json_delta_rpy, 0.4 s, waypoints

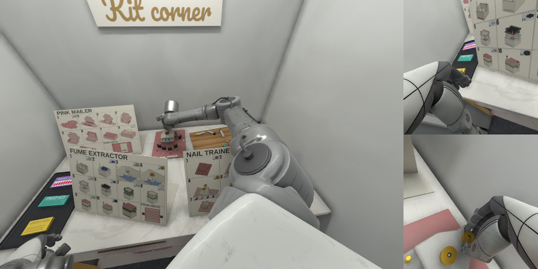R 747 -514 65, -1 1 -100, 94 -33 -1, 19, tips 16 34 134, 25 70 135, 6 69 135, -11 45 63. L 468 134 133, 0 0 -100, -100 0 0, 104, tips 9 10 133, 25 -112 135, 6 -113 135, -11 -113 131. Base. Head -53 41. Camera 106 -70 660, 45 -60 -66, -80 -61 0

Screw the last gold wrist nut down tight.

{"right": {"position": {"x": 1.3, "y": 0.2, "z": 0.5}, "rotation": {"roll": -0.4, "pitch": -0.4, "yaw": -47.1}, "grip": 0.04, "thumb": {"thumb_x": 0.5, "thumb_y": 11.1, "thumb_z": -3.1}, "index": {"index_x": -0.8, "index_y": -5.2, "index_z": -1.4}, "middle": {"middle_x": -0.3, "middle_y": -6.0, "middle_z": -2.2}, "ring": {"ring_x": 0.0, "ring_y": 1.6, "ring_z": -2.8}}, "left": {"position": {"x": 0.2, "y": 0.6, "z": -0.2}}, "base": {"forward": -0.1, "left": 0.0, "turn_left": 0.0}, "head": {"pan": 0.1, "tilt": 0.0}}
